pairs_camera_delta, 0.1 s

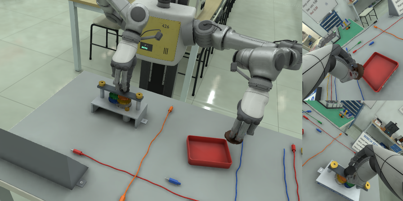R -92 -58 883, -11 79 61, -36 54 -76, 29, tips 15 26 134, 26 71 135, 6 72 135, -11 47 60. L 262 99 770, -11 78 61, 36 -54 76, 9, tips 16 -36 134, 26 -63 136, 7 -61 136, -11 -46 63. Camera 648, 11 -79 -61

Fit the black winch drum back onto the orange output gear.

R: position x=+1 y=+0 z=+0 grip=-15 thumb thumb_x=+1 thumb_y=+12 thumb_z=-3 index index_x=+0 index_y=-5 index_z=-1 middle middle_x=+0 middle_y=-6 middle_z=-2 ring ring_x=+0 ring_y=-1 ring_z=+0 | L: position x=+0 y=+0 z=+0 grip=-9 thumb thumb_x=+0 thumb_y=-6 thumb_z=-2 index index_x=-1 index_y=+5 index_z=-1 middle middle_x=+0 middle_y=+2 middle_z=-1 ring ring_x=+0 ring_y=+0 ring_z=+0
